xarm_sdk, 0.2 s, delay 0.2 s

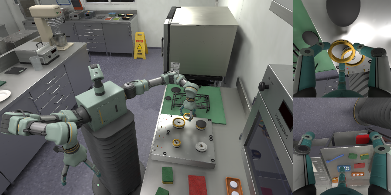R 416 -345 352, 0 0 -100, 0 100 0, 142, tips 0 -82 147, 71 41 147, -71 41 147. L 416 456 143, -1 0 -100, 77 -64 0, 67, tips 0 40 146, 36 -21 146, -37 -22 146. Base. Camera 969 -428 1080, -60 53 -60, 68 73 -5
right.set_servo_cartesian([416.4, -345.0, 352.4, 180.0, 0.0, 179.9])
right.set_gripper_position(850)
right.move_thumb(0.0, -81.8, 146.7)
right.move_index(70.7, 40.8, 146.7)
right.move_middle(-70.7, 40.8, 146.7)
left.set_servo_cartesian([415.7, 455.5, 143.0, -179.9, 0.3, 50.3])
left.set_gripper_position(401)
left.move_thumb(0.0, 40.1, 146.3)
left.move_index(36.2, -20.7, 146.3)
left.move_middle(-36.9, -21.7, 146.4)
base.move(0.0, 0.0, 0.0)

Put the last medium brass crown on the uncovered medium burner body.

right.set_servo_cartesian([416.4, -345.3, 352.5, 179.9, 0.0, 179.9])
left.set_servo_cartesian([519.4, 389.9, 147.7, -180.0, 0.1, 50.3])
left.set_gripper_position(312)
left.move_thumb(0.0, 31.1, 144.3)
left.move_index(23.1, -13.9, 143.3)
left.move_middle(-24.1, -14.7, 143.5)
base.move(0.1, -0.1, 0.0)
